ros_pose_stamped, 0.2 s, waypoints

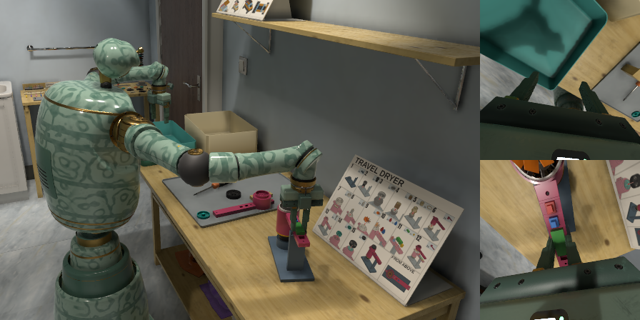R 365 -675 159, 0 0 -100, 86 -50 0, 21. L 439 301 210, 0 0 -100, 19 -98 0, 80. Base. Camera -432 -1421 792, 57 73 -38, 80 -60 3
right_pose: {position: {x: 0.3650, y: -0.6754, z: 0.1585}, orientation: {x: 0.867, y: 0.498, z: 0.001, w: 0.001}}
right_gripper: {position: 0.0210}
left_pose: {position: {x: 0.4392, y: 0.3013, z: 0.2101}, orientation: {x: 0.996, y: 0.094, z: 0.000, w: 0.000}}
left_gripper: {position: 0.0800}
base: {forward: 0.0000, left: 0.0000, turn_left: 0.000}

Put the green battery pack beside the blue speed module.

right_pose: {position: {x: 0.3653, y: -0.6765, z: 0.1580}, orientation: {x: 0.867, y: 0.498, z: 0.001, w: 0.002}}
right_gripper: {position: 0.0360}
left_pose: {position: {x: 0.4393, y: 0.3012, z: 0.2102}, orientation: {x: 0.996, y: 0.093, z: 0.001, w: 0.001}}
